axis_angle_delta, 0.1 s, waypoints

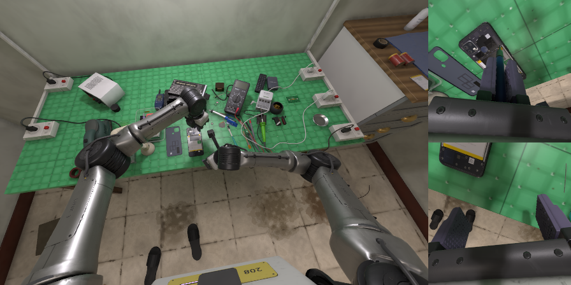R 415 -43 60, 37 21 -90, 49 -87 0, 94. L 566 13 90, 1 0 -100, -70 -71 0, 13. Camera 219 -9 667, 40 -6 -92, -15 -99 0

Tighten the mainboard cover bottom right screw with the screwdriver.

right position: -0.1 0.0 0.0; rotation: 0.37 0.73 -0.58 0.5
left position: -0.1 0.0 -0.2; rotation: 0.00 0.00 -1.00 54.5; gripper: 1.1
